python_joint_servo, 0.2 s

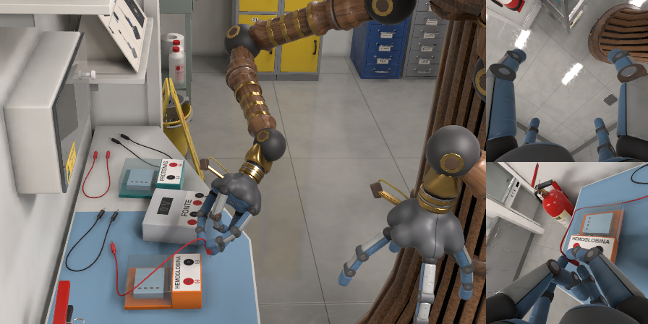R joints 47 67 -123 124 -5 -52 -102, 622 21 141, 68 49 -55, -45 -32 -84, 0, tips 0 35 121, 11 0 178, 0 44 179, -10 0 178. L joints -76 -63 103 144 82 -113 106, 371 454 318, 9 -5 -99, -31 -95 2, 195, tips 0 110 179, 110 0 179, 0 -110 179, -110 0 179. Torso joints 484. Base. Camera 949 1249 1127, -27 -81 -52, -96 29 3
right.servo_j([0.827, 1.169, -2.154, 2.161, -0.089, -0.908, -1.777])
right.gripper.move(0.000)
right.move_thumb(0.000, 0.035, 0.121)
right.move_index(0.011, 0.000, 0.178)
right.move_middle(0.000, 0.044, 0.179)
right.move_ring(-0.010, 0.000, 0.178)
left.servo_j([-1.320, -1.095, 1.791, 2.507, 1.433, -1.971, 1.849])
left.gripper.move(0.195)
left.move_thumb(0.000, 0.110, 0.179)
left.move_index(0.110, 0.000, 0.179)
left.move_middle(0.000, -0.110, 0.179)
left.move_ring(-0.110, 0.000, 0.179)
torso.move(0.484)
base.move(0.000, 0.000, 0.000)

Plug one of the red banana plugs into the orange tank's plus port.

right.servo_j([0.848, 1.162, -2.172, 2.156, -0.117, -0.889, -1.773])
right.move_index(-0.002, -0.001, 0.171)
right.move_ring(0.003, -0.001, 0.170)
left.servo_j([-1.322, -1.096, 1.790, 2.506, 1.431, -1.972, 1.850])
